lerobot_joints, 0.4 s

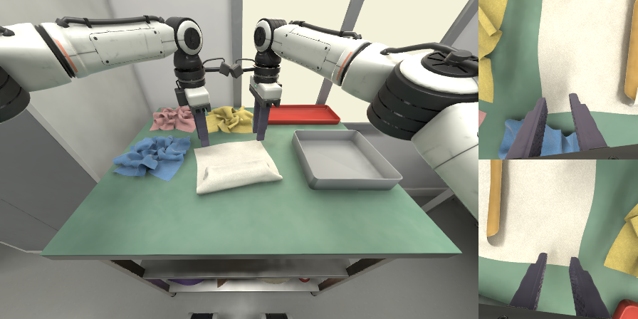R joints 104 1 -97 36 105 -96 -67, 605 -64 56, 0 3 -100, 98 22 0, 34. L joints 110 16 -104 63 110 -90 -23, 570 114 59, 2 0 -100, -92 -39 -2, 34. Torso joints 201. Base. Head 0 43. Camera 153 0 356, 73 0 -68, 0 -100 0
{"right_j1.pos": 103.5, "right_j2.pos": 1.1, "right_j3.pos": -97.5, "right_j4.pos": 36.4, "right_j5.pos": 105.2, "right_j6.pos": -96.0, "right_j7.pos": -67.3, "right_grip.pos": 27, "left_j1.pos": 109.8, "left_j2.pos": 16.5, "left_j3.pos": -104.4, "left_j4.pos": 62.8, "left_j5.pos": 110.0, "left_j6.pos": -90.3, "left_j7.pos": -22.7, "left_grip.pos": 27, "t1.pos": 201.4, "forward.pos": 0.0, "left.pos": 0.0, "turn_left.pos": 0.0, "pan.pos": 0.0, "tilt.pos": 42.9}

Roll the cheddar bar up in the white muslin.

{"right_j1.pos": 99.9, "right_j2.pos": -2.2, "right_j3.pos": -97.6, "right_j4.pos": 32.5, "right_j5.pos": 103.4, "right_j6.pos": -93.5, "right_j7.pos": -68.2, "right_grip.pos": 24, "left_j1.pos": 106.1, "left_j2.pos": 16.4, "left_j3.pos": -103.9, "left_j4.pos": 61.6, "left_j5.pos": 107.9, "left_j6.pos": -89.2, "left_j7.pos": -33.8, "left_grip.pos": 27, "t1.pos": 201.4, "forward.pos": 0.0, "left.pos": 0.0, "turn_left.pos": 0.0, "pan.pos": 0.0, "tilt.pos": 42.9}
